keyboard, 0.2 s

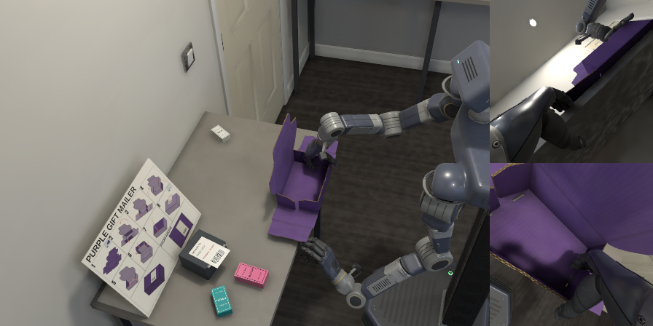R 154 1473 1308, 38 92 2, -87 35 33, 85, tips 14 -7 124, 19 90 126, 6 96 125, -15 98 122, -28 98 106. L 60 1549 995, -89 4 46, -9 96 -25, 65, tips 15 -4 125, 21 -83 126, 4 -86 125, -12 -88 122, -28 -87 109. Base. Camera 2377, -7 74 67, 100 9 0

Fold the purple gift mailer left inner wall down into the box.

R> z7 index 1 3 -1 middle 0 1 0 ring 1 1 0 little 0 1 0 L> d1 r31 w5 e2 x6 thumb 0 -7 0 index 0 2 0 ring 0 3 0 little 0 2 0
